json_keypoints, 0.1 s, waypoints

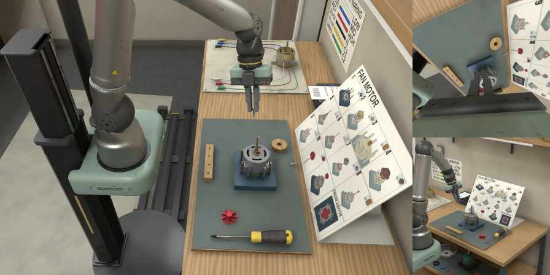R 431 66 172, 11 -33 -94, 95 -24 20, 8. Base. Camera 342 -717 802, -5 72 -69, 100 5 -2
{"arm": {"points": [417.5, 105.7, 284.5, 418.0, 69.1, 169.4, 444.5, 62.5, 175.0]}, "base": [0.0, 0.0, 0.000]}

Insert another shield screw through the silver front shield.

{"arm": {"points": [383.7, 3.6, 293.1, 410.6, 9.0, 175.8, 427.6, -0.3, 181.0]}}
